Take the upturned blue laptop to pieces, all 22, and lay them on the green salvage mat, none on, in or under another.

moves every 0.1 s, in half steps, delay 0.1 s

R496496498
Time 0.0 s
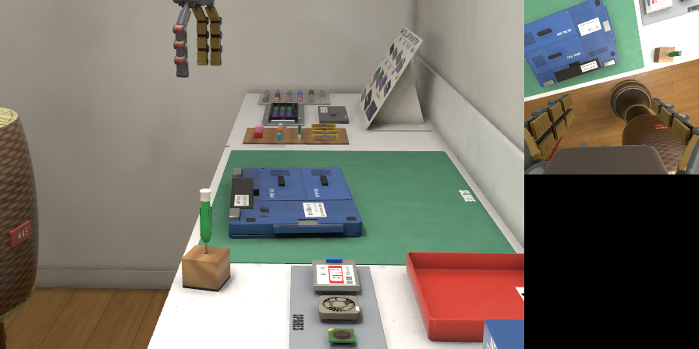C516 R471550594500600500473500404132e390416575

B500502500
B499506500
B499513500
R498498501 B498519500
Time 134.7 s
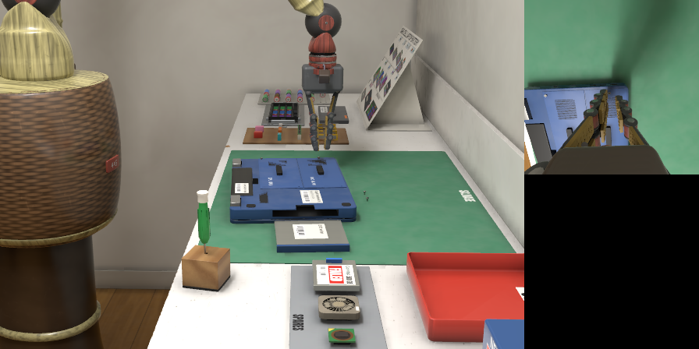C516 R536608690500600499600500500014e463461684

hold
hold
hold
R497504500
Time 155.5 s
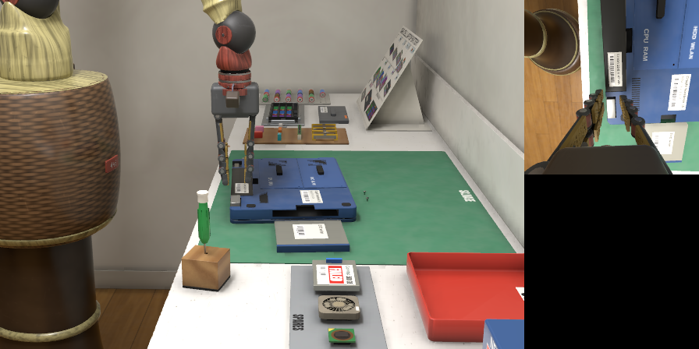C516 R487606617500600501600500501030e439446644

R496514471
hold
R498498501
hold
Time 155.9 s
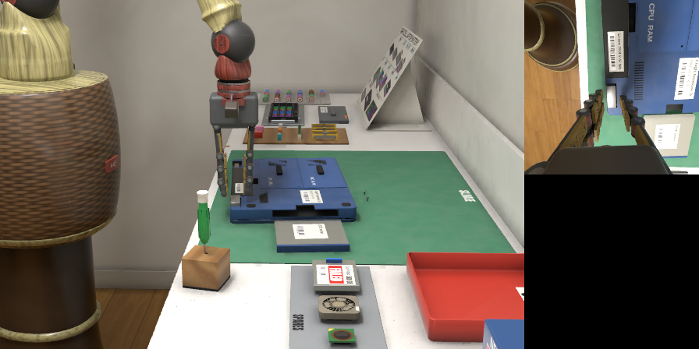C516 R487609611500600500600500501030e440449639

hold
hold
R501498502
hold
R500496503
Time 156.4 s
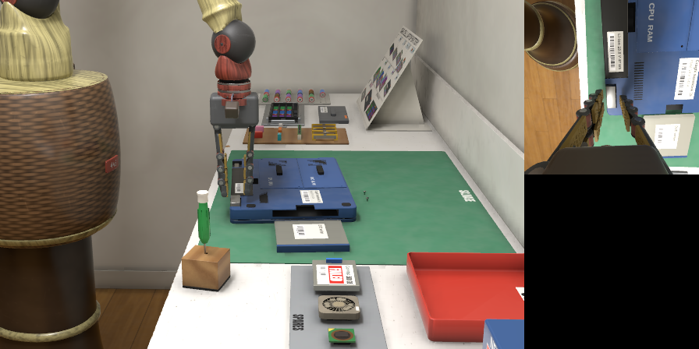C516 R487609611500600500600500501030e440449639

hold
hold
hold
R497506500
R497514497502500499500
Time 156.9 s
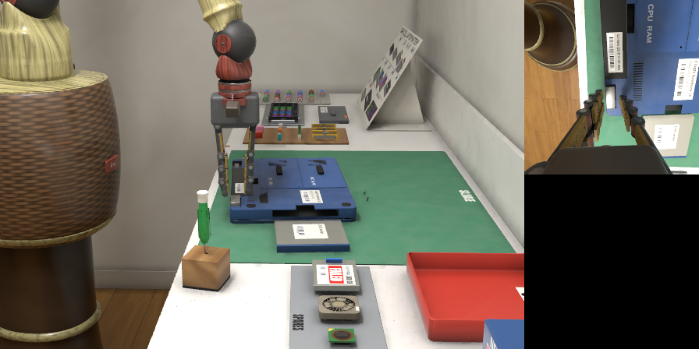C516 R487609612500600500600500501030e440449639

R497518500
R499512498
R497506500
hold
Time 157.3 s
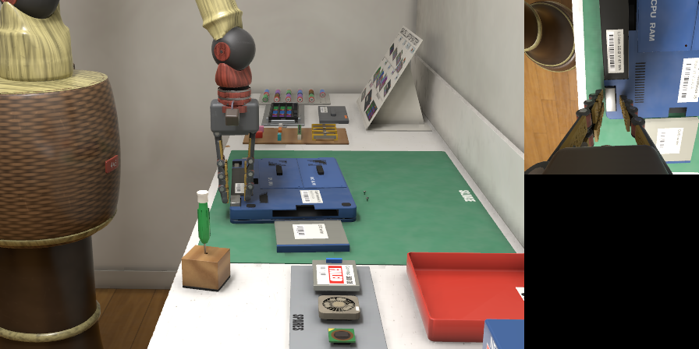C516 R487613611500600500600500501030e442452638

R498498501
R498498501500500500480
hold
hold
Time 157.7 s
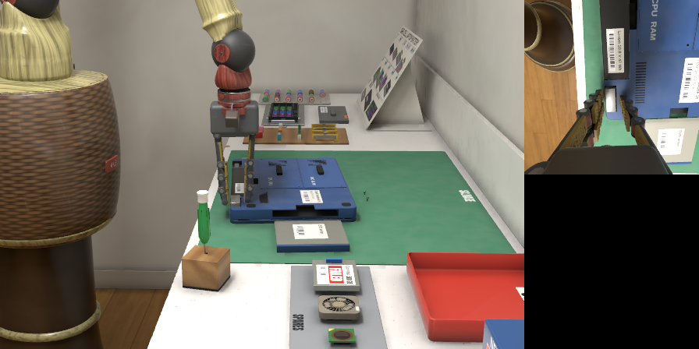C516 R487613611500600500600500501030e442452637

hold
hold
hold
hold
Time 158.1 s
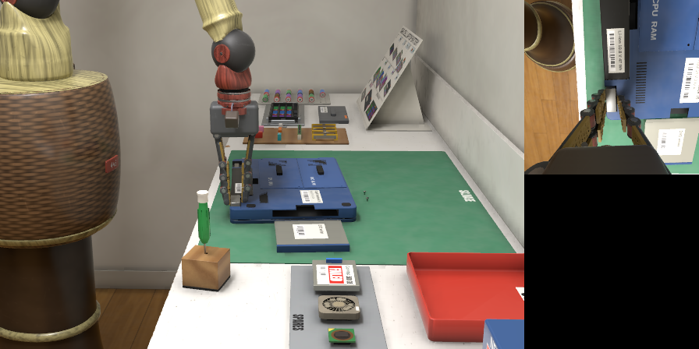C516 R487613611500600500600500501019e442452637

hold
hold
hold
R501494502
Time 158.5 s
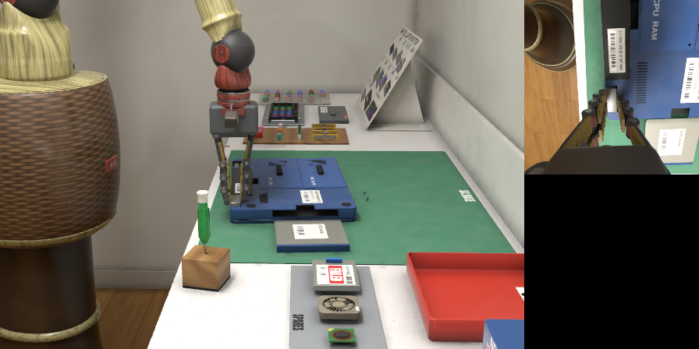C516 R487613611500600500600500501018e442452637

R501482502
R501470502
R501474502
hold
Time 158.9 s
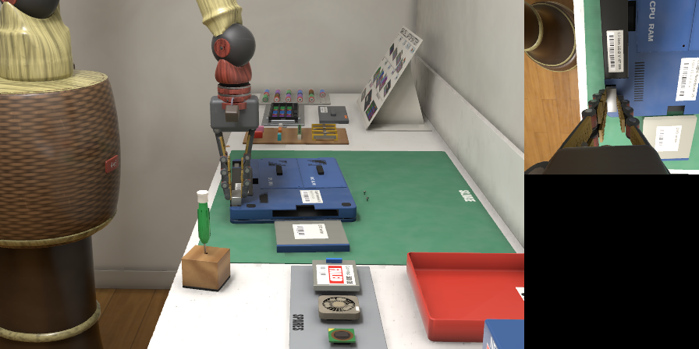C516 R487610611500600500600500501018e441450638

hold
hold
R497490500
R496482498
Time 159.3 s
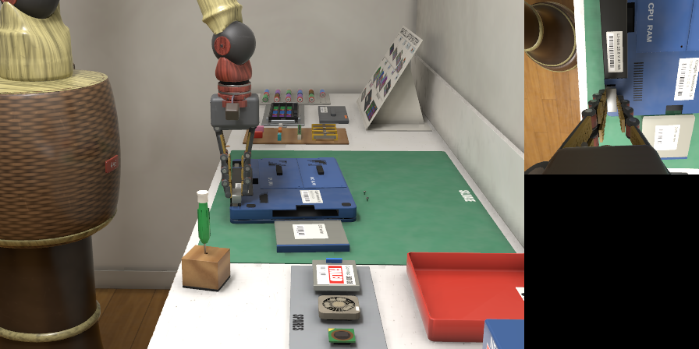C516 R487610611500600500600500501018e440450638

R490470482
R481466460
R471476433
R465496417
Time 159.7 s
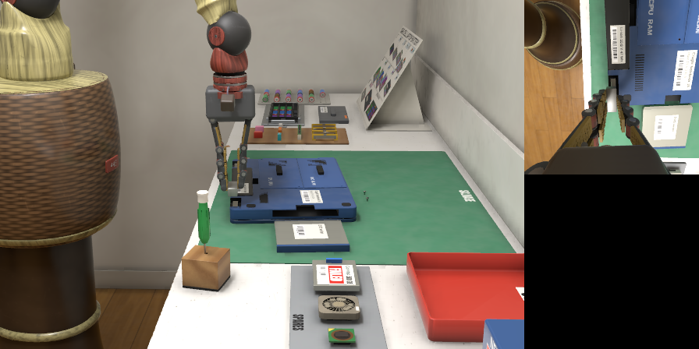C516 R485604606501600500600499501018e437446637

R470520426
R479536449498502501500
R489546478
R496546498
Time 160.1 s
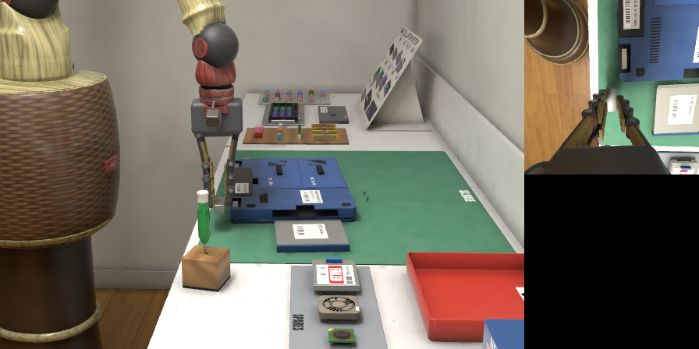C516 R479609592500600501600500500018e435450628

R498538504
R498528504499500498510
R498516501499500498507
R498506501
